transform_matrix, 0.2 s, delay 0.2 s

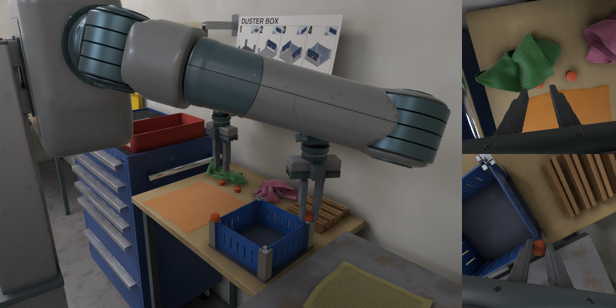R 531 -245 953, 0 0 -100, 87 -50 0, 25. L 552 214 927, 0 0 -100, 12 -99 0, 43. Base. Camera -95 -774 1428, 54 77 -36, 82 -57 1
right matrix: 0.497 0.868 0.002 0.531 0.868 -0.497 -0.003 -0.245 -0.001 0.003 -1.000 0.953; gripper: 0.025
left matrix: 0.993 0.121 0.000 0.552 0.121 -0.993 -0.005 0.214 0.000 0.005 -1.000 0.927; gripper: 0.043
base: 0.000 0.000 0.000

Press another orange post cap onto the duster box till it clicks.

right matrix: 0.497 0.868 0.000 0.531 0.868 -0.497 0.000 -0.246 0.000 0.000 -1.000 0.957; gripper: 0.015
left matrix: 0.993 0.121 0.000 0.553 0.121 -0.993 -0.004 0.214 -0.001 0.004 -1.000 0.927
